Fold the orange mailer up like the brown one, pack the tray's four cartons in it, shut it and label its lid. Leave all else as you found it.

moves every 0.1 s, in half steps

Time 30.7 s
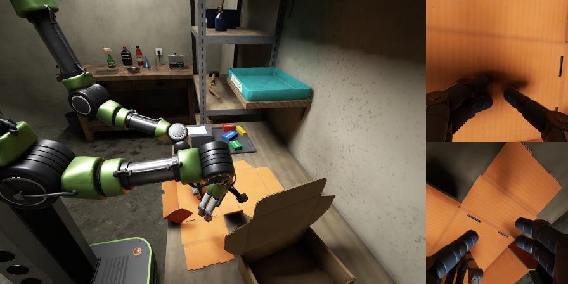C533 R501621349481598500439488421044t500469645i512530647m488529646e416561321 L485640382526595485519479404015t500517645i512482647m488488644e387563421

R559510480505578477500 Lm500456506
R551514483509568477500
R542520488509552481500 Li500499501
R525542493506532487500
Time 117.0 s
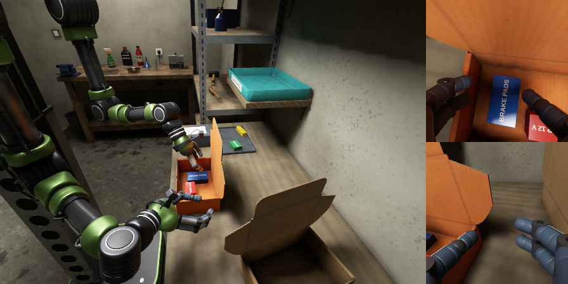C533 R492611342581534548550503413044t500469645i512530647m488530647e385585350 L485620409545587520519512403060t500539645i512462647m488462647e381585453

L468452625503502494500
L459466636501500494500
L461476632499498492500
L490488618499496492500
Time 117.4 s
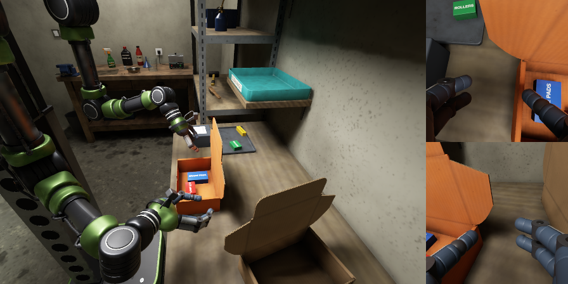C533 R492611342581534548550503413044t500469645i512530647m488530647e385585350 L479613431548585519519512402060t500539645i512462647m488462647e368585457

L526498603499494492500
L567508600497492492500
L595518602497492492500
L620524597495490491500
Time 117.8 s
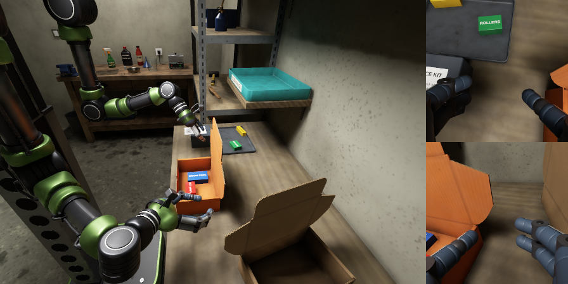C533 R492611342581534548550503413044t500469645i512530647m488530647e385585350 L488614450552583520523509403060t500539645i512462647m488462647e372585454

L638528584495488491500
L660528567493484491500
L671530550491482493500
L643538532493486493500
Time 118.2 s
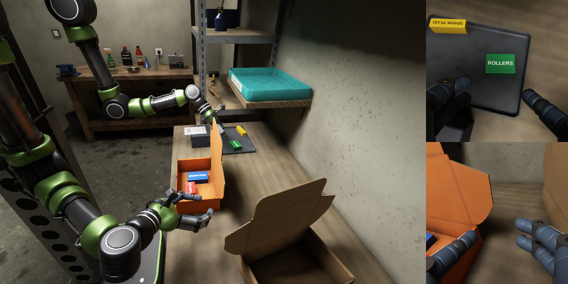C533 R492611342581534548550503413044t500469645i512530647m488530647e385585350 L516619463554582521532503405060t500539645i512462647m488462647e395583457

L598546518495490495500
L548538505
hold
hold
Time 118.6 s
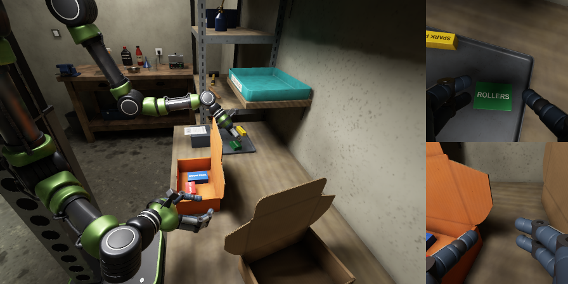C533 R492611342581534548550503413044t500469645i512530647m488530647e385585350 L529626466554581521536500407060t500539645i512462647m488462647e407580459

hold
hold
L500500500
hold
